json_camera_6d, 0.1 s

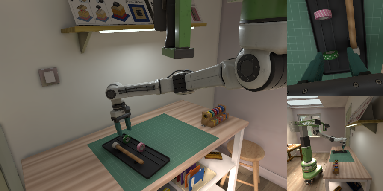R -102 187 948, 19 96 21, -69 28 -67, 53. Base. Camera 582, -5 -94 -33
{"arm": {"position": [-0.102, 0.187, 0.948], "rotation": [0.698, 0.018, -0.715, -0.691, 0.278, -0.667], "gripper": 0.053}, "base": [0.000, 0.000, 0.000]}

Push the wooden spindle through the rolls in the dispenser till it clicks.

{"arm": {"position": [-0.142, 0.208, 0.938], "rotation": [0.689, 0.034, -0.724, -0.703, 0.276, -0.655], "gripper": 0.053}, "base": [0.000, 0.000, 0.000]}
